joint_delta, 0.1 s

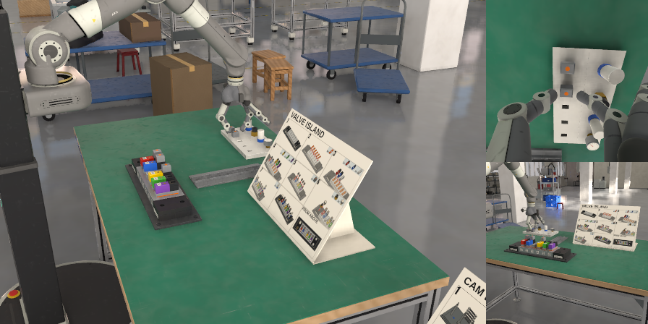R joints 1 59 -3 78 -10 50 -11, 708 -29 56, 0 0 -100, 99 -12 0, 36, tips 0 -30 175, 30 125 157, 0 29 178, -30 125 157. Torso joints 865. Base. Camera -183 -1741 809, 43 80 -42, 88 -47 0

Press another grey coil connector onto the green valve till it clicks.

R501511501498503489503478t500511500i500500500m500488500r500501500 B500500500
